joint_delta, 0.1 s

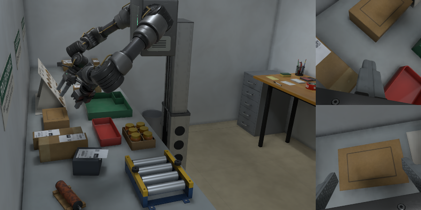R joints 53 29 -80 105 -57 -60 -53, 538 -126 988, 56 12 -82, 19 -98 -1, 110. L joints 51 38 -88 115 -36 -42 -98, 446 91 975, 36 -45 -81, -78 -62 0, 0. Torso joints 946. Base. Camera 423 1664 1570, -24 -91 -35, -97 24 4

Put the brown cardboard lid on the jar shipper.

R496499486482547505462500
